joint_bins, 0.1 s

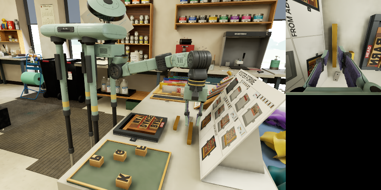R joints 12 104 93 52 77 96 25, 747 -414 58, 0 0 -100, -100 0 0, 28. Torso joints 618. Base. Camera 750 -1104 365, -29 91 -29, 95 31 2

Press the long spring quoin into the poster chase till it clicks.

128 128 128 129 128 127 127 59 128 128 128 128
